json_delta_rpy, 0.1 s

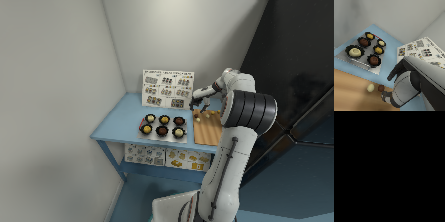R 602 -182 941, 0 1 -100, 51 86 1, 24, tips 21 35 176, 22 98 178, 9 61 105, -14 57 94, -31 56 85. Base. Head -10 39. Camera 26 140 1441, 76 -13 -63, -17 -98 0

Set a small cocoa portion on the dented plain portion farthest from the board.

{"arm": {"position": {"x": -0.8, "y": 0.2, "z": -10.9}, "rotation": {"roll": -0.1, "pitch": -0.1, "yaw": 0.7}}}
